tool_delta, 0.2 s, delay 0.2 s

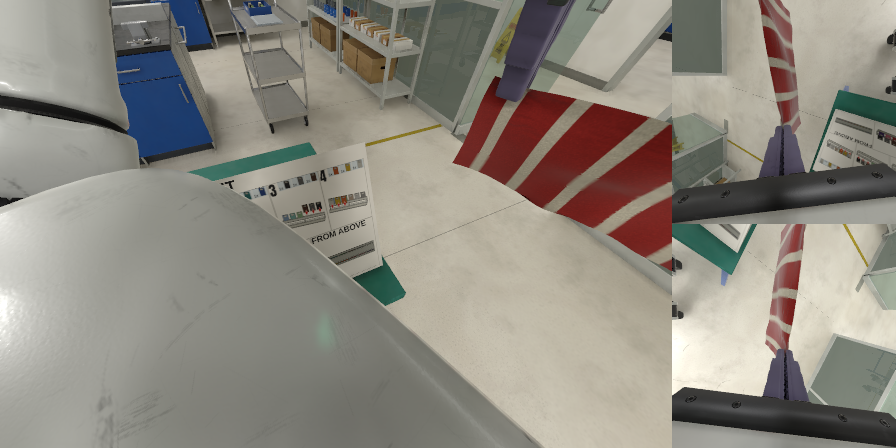R 340 102 115, 33 88 33, 63 -47 63, 2. L 187 102 267, 33 88 34, -63 47 -62, 2. Base. Head 45 52. Camera 537, 0 79 62, 100 0 0

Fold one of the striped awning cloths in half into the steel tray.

R501500500500500499499 L499500500500500499499 B515502641 E499500
